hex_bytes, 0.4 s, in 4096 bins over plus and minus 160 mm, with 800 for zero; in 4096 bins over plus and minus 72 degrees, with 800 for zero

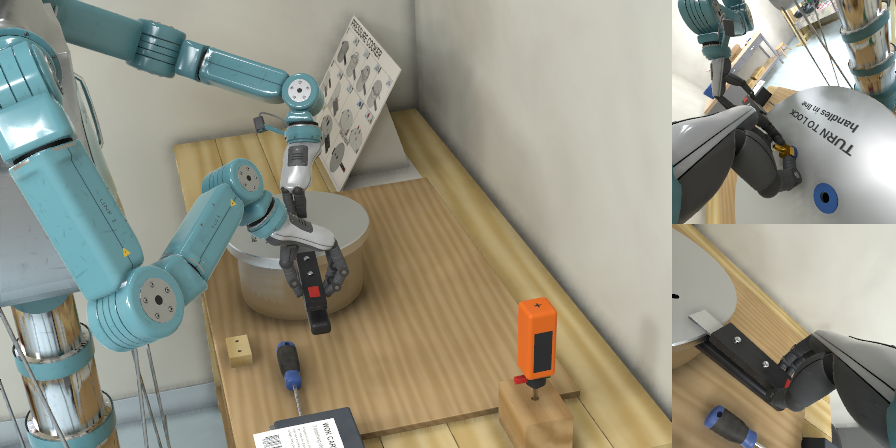R -95 836 1389, 0 100 0, 99 0 15, 27, tips 16 24 124, 21 65 126, 5 66 125. L -128 846 1627, 1 100 0, 8 0 100, 9, tips 19 -30 107, 18 -62 108, 7 -45 62. Base. Camera 994, -3 46 88, 100 7 0

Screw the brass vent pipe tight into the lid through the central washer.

800800800800800800E068008008008008008008008008007FD8197FE7F8804505D477F584B8107F37C0801800807814800800800
